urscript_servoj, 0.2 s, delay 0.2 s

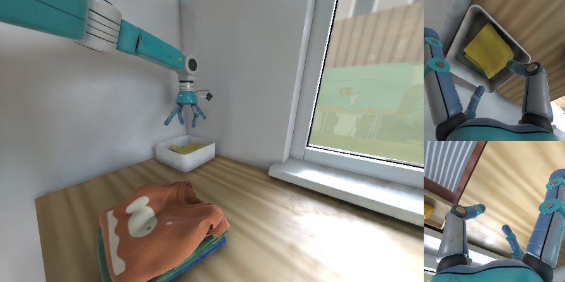R joints 83 73 -85 128 90 -75 -6, 361 -256 147, -1 1 -100, 20 98 0, 45, tips 0 -30 123, 96 0 109, 0 29 123, -93 0 111. L joints 87 63 -98 47 -68 79 -97, 574 515 173, 0 3 -100, -10 -99 -3, 59, tips 0 36 123, 96 0 108, 0 -36 123, -96 0 108. Torso joints 399. Base. Head 38 18. Camera 151 57 295, 75 59 -31, 62 -79 0
servoj([1.4547, 1.2709, -1.4839, 2.2377, 1.5795, -1.3024, -0.1096]) # right
rq_move(163) # right
set_thumb([0.000, -0.030, 0.123]) # right
set_index([0.096, 0.000, 0.109]) # right
set_middle([0.000, 0.029, 0.123]) # right
set_ring([-0.093, 0.000, 0.111]) # right
servoj([1.5271, 1.0978, -1.7188, 0.8231, -1.1927, 1.3798, -1.6888]) # left
rq_move(136) # left
set_thumb([0.000, 0.036, 0.123]) # left
set_index([0.096, 0.000, 0.108]) # left
set_middle([0.000, -0.036, 0.123]) # left
set_ring([-0.096, 0.000, 0.108]) # left
set_torso([0.399])
set_base([0.000, 0.000, 0.0000])
set_head([0.6643, 0.3139])

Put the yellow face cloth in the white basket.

set_middle([0.000, 0.028, 0.123]) # right
set_ring([-0.096, 0.000, 0.109]) # right
servoj([1.5307, 1.1089, -1.7104, 0.8148, -1.1788, 1.3999, -1.7020]) # left
rq_move(135) # left
set_index([0.096, 0.000, 0.109]) # left
set_ring([-0.097, 0.000, 0.109]) # left
set_base([0.000, 0.000, 0.0005])
